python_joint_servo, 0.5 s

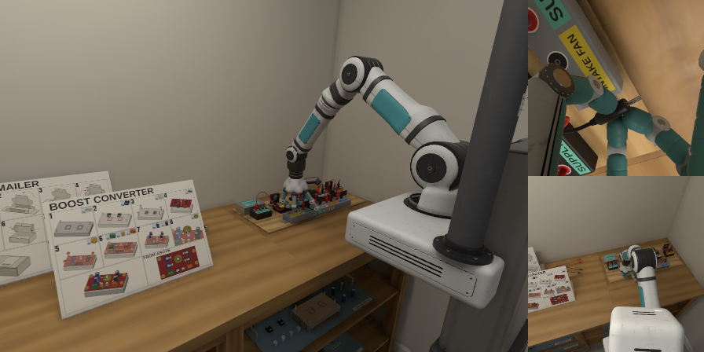R joints 6 48 94 -11 35 -93, 641 -93 87, 6 -12 -99, -10 99 -12, 10, tips 0 -12 133, 106 -34 136, 8 11 133, -7 11 133, -103 -33 138. Torso joints 814. Base. Camera -198 745 570, 76 -59 -28, -61 -79 4
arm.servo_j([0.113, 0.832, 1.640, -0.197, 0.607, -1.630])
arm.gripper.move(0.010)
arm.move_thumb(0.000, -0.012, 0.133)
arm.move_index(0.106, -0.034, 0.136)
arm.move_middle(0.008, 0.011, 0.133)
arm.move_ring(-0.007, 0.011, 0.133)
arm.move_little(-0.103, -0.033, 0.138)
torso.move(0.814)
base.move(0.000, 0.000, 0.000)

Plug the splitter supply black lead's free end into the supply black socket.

arm.servo_j([0.146, 0.906, 1.654, -0.223, 0.499, -1.856])
arm.gripper.move(0.000)
arm.move_thumb(0.000, -0.009, 0.132)
arm.move_index(0.107, -0.035, 0.134)
arm.move_middle(0.007, 0.009, 0.132)
arm.move_ring(-0.006, 0.009, 0.131)
arm.move_little(-0.106, -0.034, 0.135)
